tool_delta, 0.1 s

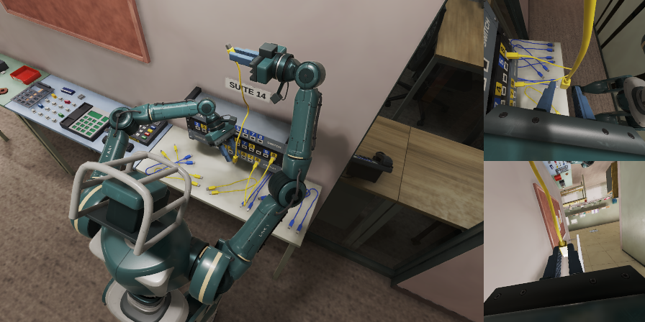R 3 434 662, -84 11 52, -53 0 -85, 14. L -3 862 648, 45 74 -49, -68 -7 -73, 34. Base. Camera 1929, 3 81 59, 100 -4 0

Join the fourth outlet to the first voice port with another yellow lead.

R500500500500500500486 L506500507500501500500 B500500500
